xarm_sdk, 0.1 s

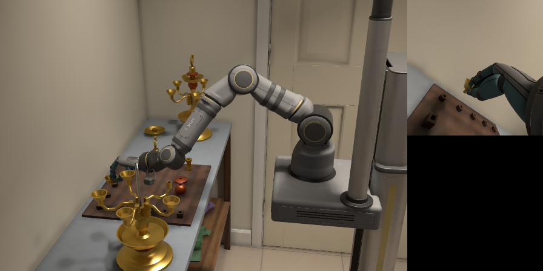R 670 120 124, 56 -8 -83, 82 -14 56, 0, tips 13 33 104, 20 46 105, 5 45 106. Base. Camera 146 1336 857, 17 -89 -42, -98 -18 -2
arm.set_servo_cartesian([670.5, 120.2, 124.1, 145.8, -0.7, 81.1])
arm.set_gripper_position(0)
arm.move_thumb(13.1, 33.2, 104.0)
arm.move_index(20.2, 45.8, 105.2)
arm.move_middle(5.1, 44.8, 105.6)
base.move(0.0, 0.0, 0.0)

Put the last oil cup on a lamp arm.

arm.set_servo_cartesian([619.6, 119.1, 174.9, 147.3, -0.3, 77.0])
arm.move_thumb(14.8, 48.2, 97.7)
arm.move_index(18.4, 39.1, 102.3)
arm.move_middle(4.6, 36.5, 101.1)
base.move(-0.2, 0.0, 0.0)
